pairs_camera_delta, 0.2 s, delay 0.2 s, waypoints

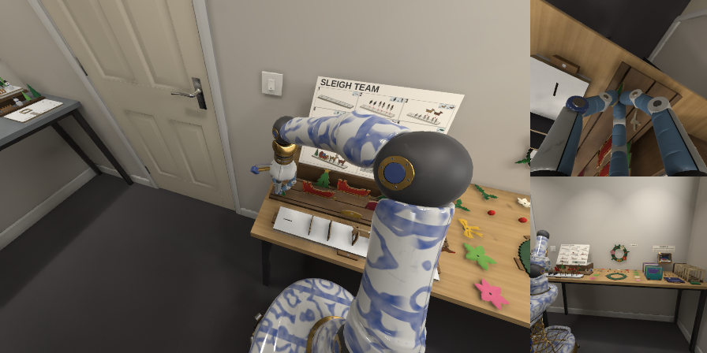R 56 46 702, 0 67 74, 34 -69 63, 2, tips 0 -9 146, 7 5 145, -7 5 145. Base. Head 16 48. Camera 605, 0 -67 -74

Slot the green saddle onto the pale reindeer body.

position x=+17 y=-8 z=-28 rotation rx=+0.0 ry=+4.0 rz=+4.4 grip=-2 thumb thumb_x=+0 thumb_y=+8 thumb_z=-4 index index_x=-6 index_y=-7 index_z=-4 middle middle_x=+5 middle_y=-6 middle_z=-3 | base forward=+0 left=+0 turn_left=+0.0
